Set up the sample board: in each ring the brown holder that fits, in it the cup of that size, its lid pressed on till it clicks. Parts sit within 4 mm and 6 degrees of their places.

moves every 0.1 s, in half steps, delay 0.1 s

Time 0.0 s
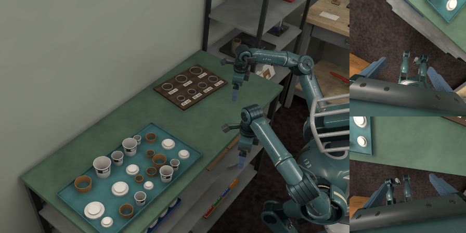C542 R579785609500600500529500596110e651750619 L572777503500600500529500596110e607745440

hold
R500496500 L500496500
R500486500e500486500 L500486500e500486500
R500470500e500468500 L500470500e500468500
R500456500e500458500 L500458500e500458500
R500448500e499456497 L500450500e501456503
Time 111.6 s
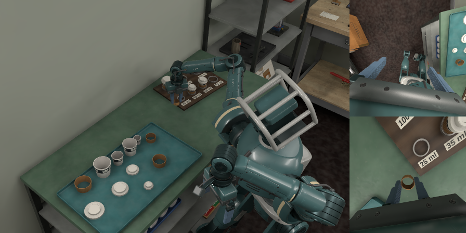C542 R511835656500600501595500533034e576757625 L537746424500600500456500590110e605714402

R525516578e489530507
R518518554
R511518534
R504512514
hold
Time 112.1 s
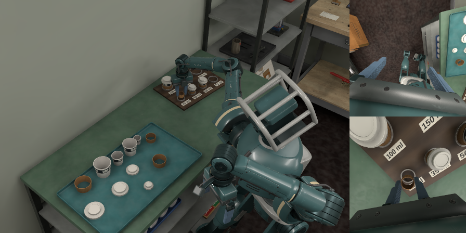C542 R517839671500600501594499533034e573763626 L537746424500600500456500590110e605714402

R500500500
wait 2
R500506500
R500514500
R498522499
R498526499
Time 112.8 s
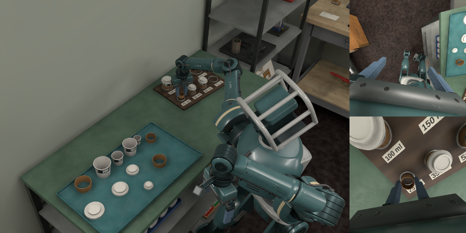C542 R517840672500600501594499533034e573763626 L537746424500600500456500590110e605714402

R497520501
R500510500
R500504500
hold
hold
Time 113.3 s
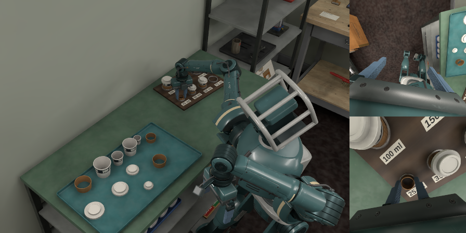C542 R517844672500600501594499533034e572765627 L537746424500600500456500590110e605714402

R500502500500500500515
hold
hold
hold
hold
R500488500
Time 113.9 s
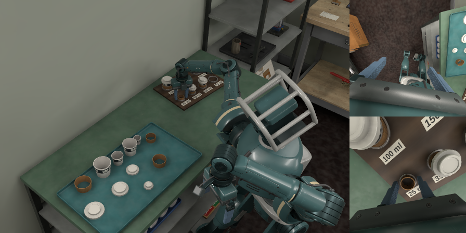C542 R517845671500600501594499533049e572765627 L537746424500600500456500590110e605714402

R500474500
R489464482
R475460458
R459466435
R450478419500502500500
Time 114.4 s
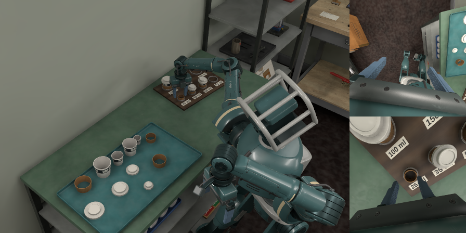C542 R513837666500600501594499533049e573759626 L537746424500600500456500590110e605714402

R443490410e487492499
R441498409
R440500406498502499500
R442500407
R443500410500502500500
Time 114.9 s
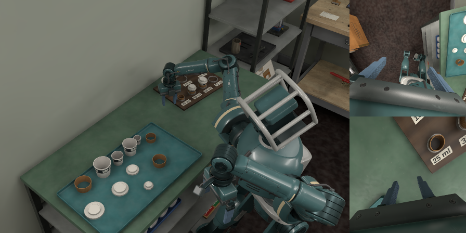C542 R497835641501600501595499531049e566757625 L537746424500600500456500590110e605714402

R443500410499502502500
R442500407499502502500e452520500
R442500407500502500500
R440500406500502500500
R442500407
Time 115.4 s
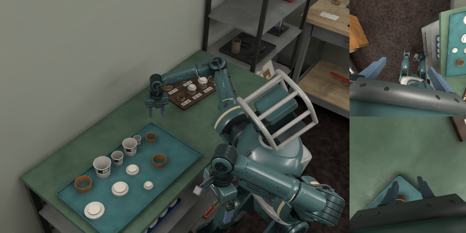C542 R481835617500600501596499529049e551762625 L537746424500600500456500590110e605714402

R441500409499502502500
R443502410
R448504418
R455504429
R466502446
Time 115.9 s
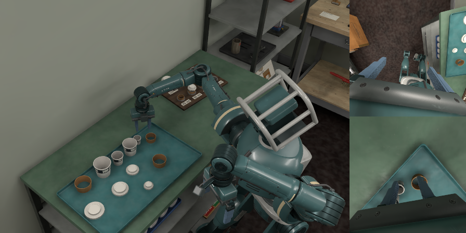C542 R466836594500600501596500528049e534772621 L536746424500600500456500590110e605714402

R478502467
R488502484
hold
R500500500
hold
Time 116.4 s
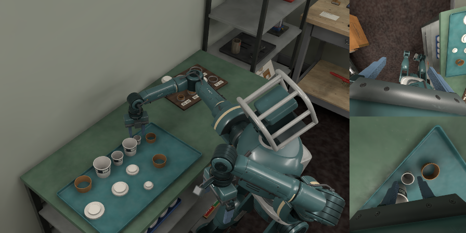C542 R462836587500600500596500528049e530775619 L537746424500600500456500590110e605714402

hold
R500508500
R500518500
R500528500
R500536500
R500530500
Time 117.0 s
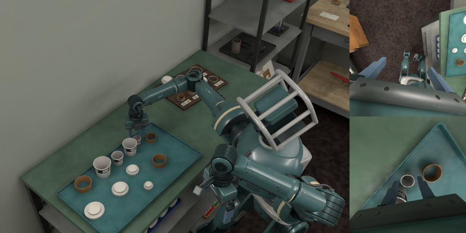C542 R462841587500600500596500528049e529775619 L537746424500600500456500590110e605714402

R500516500
R500506500
hold
hold
R501500498500502500485
hold
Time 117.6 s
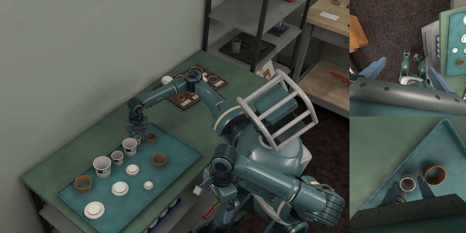C542 R462844587500600500596500528049e529776618 L537746424500600500456500590110e605714402

R500500500
hold
hold
hold
R500486500
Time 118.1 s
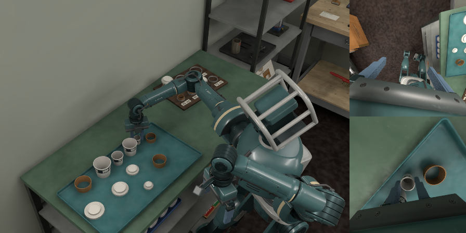C542 R462844587500600500596500527035e529776618 L537746424500600500456500590110e605714402

R502470501
R506450510
R514440524
R530448549
R546466570e566462526
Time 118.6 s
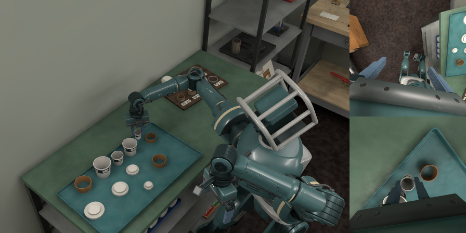C542 R463834589499600501596500527035e532773620 L536746424500600500456500590110e605714402

R554482583e571464524
R556492587
R555498586
R555500586
R554500588
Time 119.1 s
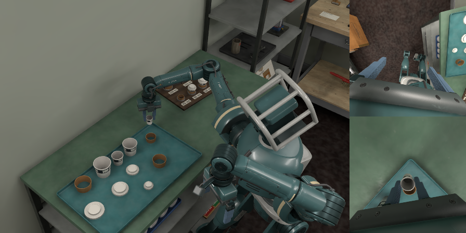C542 R477829611499600501596500527035e550763625 L537746424500600500456500590110e605714402

R554500588
R556500587
R555500586e550494501
R555500586e546500501
R555500586
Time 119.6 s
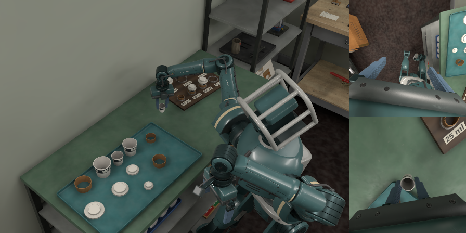C542 R492829634499600501596500528035e566758626 L537746424500600500456500590110e605714402

R554500588
R554502588
R555506586
R554508583
R547512575
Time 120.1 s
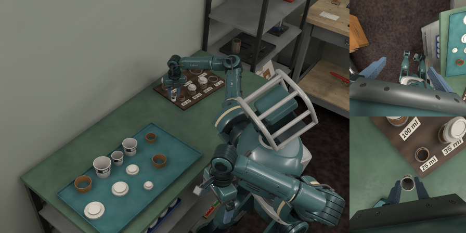C542 R509830660500600501596500528035e575758625 L537746424500600500456500590110e605714402

R539514561e504522505
R524518539e500520504
R511518520
R505510507
hold
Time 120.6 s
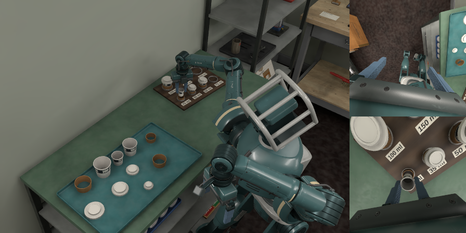C542 R517834672500600501596500527035e575762626 L537746424500600500456500590110e605714402

hold
hold
R497510501
R497522501
R498532499
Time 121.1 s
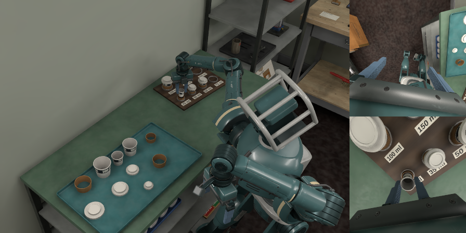C542 R517836672500600501596500528035e574763626 L537746424500600500456500590110e605714402

R498532499
R500524500
R500512500
hold
hold
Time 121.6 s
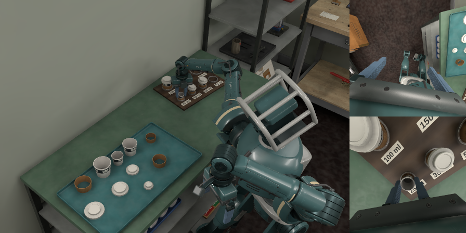C542 R517841671500600501596500528035e574765627 L537746424500600500456500590110e605714402

R500500500
hold
R500500500500500500517
hold
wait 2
R500498500
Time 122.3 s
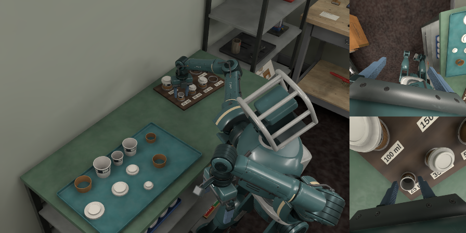C542 R516841671500600501596500528052e574765627 L537746424500600500456500590110e605714402

R500482500
R499464493
R494456467
R485460434500500500488
R480472410e523474492
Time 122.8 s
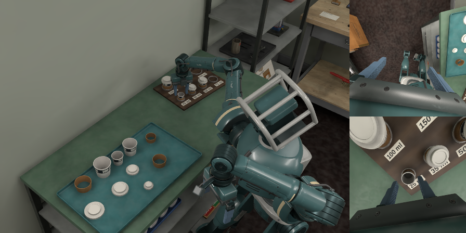C542 R515834667500600501596500528051e577759625 L537746424500600500456500590110e605714402

R477484399e520482493
R476490397498500499500
R476494397
R476498397
R476500397
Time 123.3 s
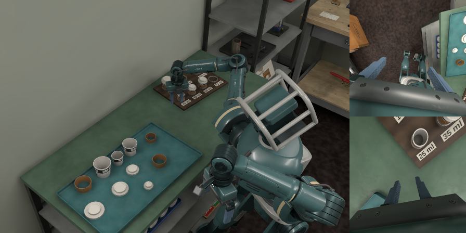C542 R509830642500600501596499528040e579755624 L537746424500600500456500590110e605714402

R474500396
R476500397e475502504
R477500395e468506505
R477500395e459508504
R475502394e447512504
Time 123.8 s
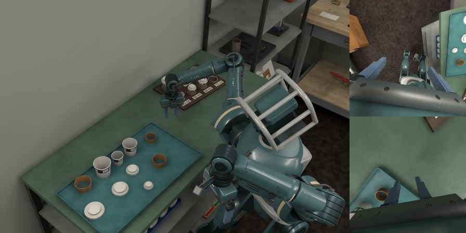C542 R502830611500600501596500528040e571754624 L537746424500600500456500590110e605714402

R474500396
R476500397
R476500397
R476500397
R476500397
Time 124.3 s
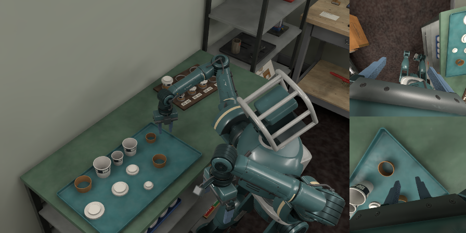C542 R494831583500600500596500528040e552760625 L537746424500600500456500590110e605714402

R474500396
R474502396
R476502397
R477502395
R477502395
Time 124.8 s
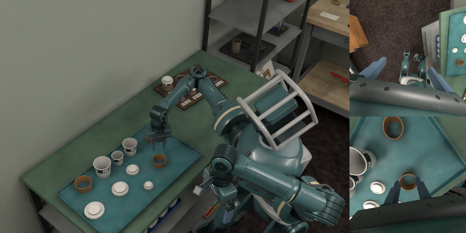C542 R488831555500600500596500527040e526777616 L537746424500600500456500590110e605714402

R475506394e408562423
R474512396
R477518399
R482530414
R486536435
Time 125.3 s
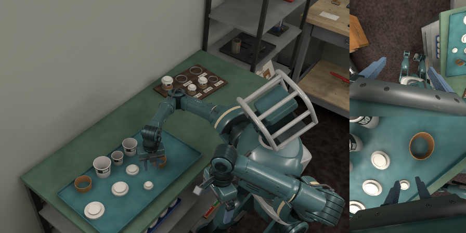C542 R481834527501600500596499527040e505792595 L537746424500600500456500590110e605714402

R491534463
R495526484
R498514496
R500506500
hold
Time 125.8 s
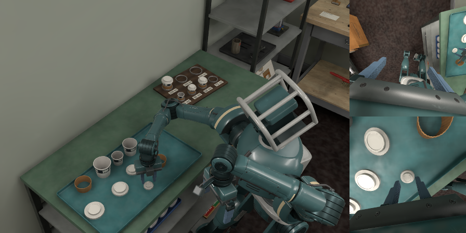C542 R479841520500600500596500527040e503795591 L537746424500600500456500590110e605714402

hold
R500506500
R500516500
R499526502
R500528500
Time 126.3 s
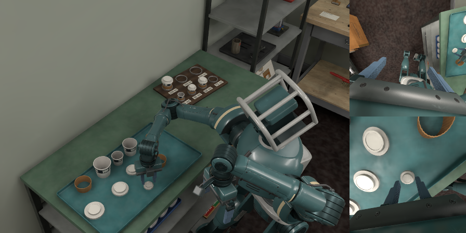C542 R479843520500600499596500527040e503796591 L537746424500600500456500590110e605714402

R500522500
R498510499
R500504500
hold
hold
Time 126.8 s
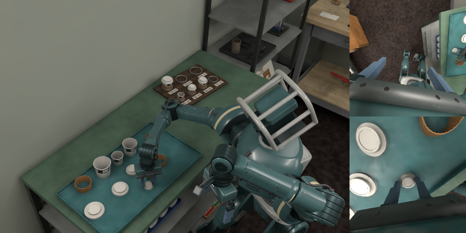C542 R479847520500600499596500527040e503797591 L537746424500600500456500590110e605714402

R500500500500500500487
hold
hold
hold
hold
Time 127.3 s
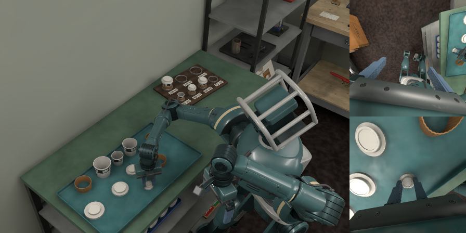C542 R479847520500600499596500527029e504797591 L537746424500600500456500590110e605714402

hold
R499484502
R502468505
R504450521
R510440540
R515442566
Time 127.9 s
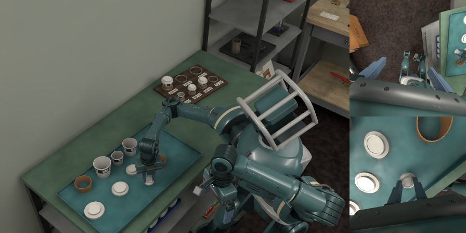C542 R480838524500600499596500527029e505793595 L536746424500600500456500590110e605714402

R520454587
R522468600
R524478603
R526488604
R526492604
